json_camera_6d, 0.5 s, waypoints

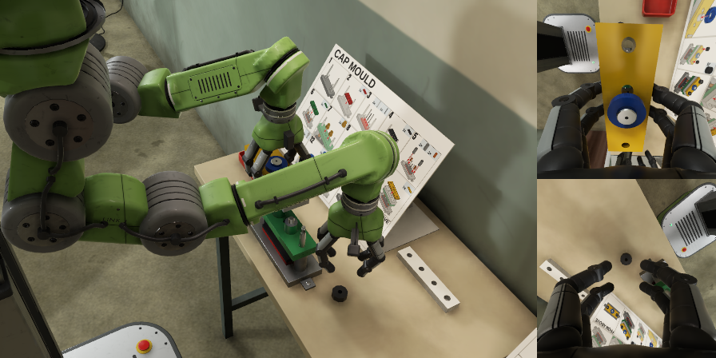R 143 149 997, -3 73 68, -99 -13 8, 39, tips 18 -28 147, 18 27 147, -18 27 146, -18 -28 146. L 14 -9 1092, -3 72 69, 89 -29 35, 49, tips 18 33 146, 18 -32 146, -18 -32 146, -18 33 146. Base. Camera 920, 2 -73 -68
{"right": {"position": [0.143, 0.149, 0.997], "rotation": [-0.147, 0.674, -0.724, -0.989, -0.126, 0.084], "gripper": 0.039, "thumb": [0.018, -0.028, 0.147], "index": [0.018, 0.027, 0.147], "middle": [-0.018, 0.027, 0.146], "ring": [-0.018, -0.028, 0.146]}, "left": {"position": [0.014, -0.009, 1.092], "rotation": [-0.456, -0.625, 0.634, 0.889, -0.294, 0.350], "gripper": 0.049, "thumb": [0.018, 0.033, 0.146], "index": [0.018, -0.032, 0.146], "middle": [-0.018, -0.032, 0.146], "ring": [-0.018, 0.033, 0.146]}, "base": [0.000, 0.000, 0.000]}

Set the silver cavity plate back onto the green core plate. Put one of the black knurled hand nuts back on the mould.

{"right": {"position": [0.147, 0.212, 1.049], "rotation": [0.191, 0.677, -0.711, -0.981, 0.119, -0.150], "gripper": 0.039, "thumb": [0.018, -0.028, 0.147], "index": [0.018, 0.027, 0.147], "middle": [-0.018, 0.028, 0.146], "ring": [-0.018, -0.028, 0.146]}, "left": {"position": [0.035, 0.034, 1.072], "rotation": [-0.456, -0.618, 0.641, 0.890, -0.298, 0.346], "gripper": 0.034, "thumb": [0.018, -0.003, 0.132], "index": [0.017, 0.016, 0.122], "middle": [-0.019, 0.016, 0.122], "ring": [-0.019, -0.015, 0.123]}, "base": [0.000, 0.000, 0.000]}
